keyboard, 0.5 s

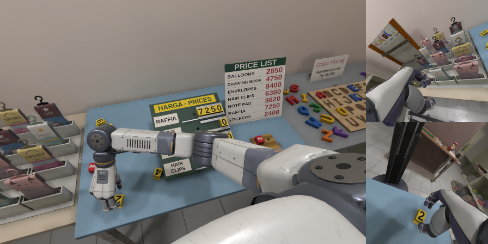R -227 639 214, 1 100 0, -4 0 -100, 45, tips 15 17 124, 24 77 125, 6 77 125, -10 40 66, -22 39 59. L -549 431 85, -1 100 0, 71 0 -70, 37, tips 15 -20 124, 24 -73 125, 6 -73 125, -10 -41 66, -21 -39 59. Base. Head -31 49. Camera 695, 0 76 65, 100 0 0

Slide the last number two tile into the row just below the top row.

R> a4 f2 s2 x1
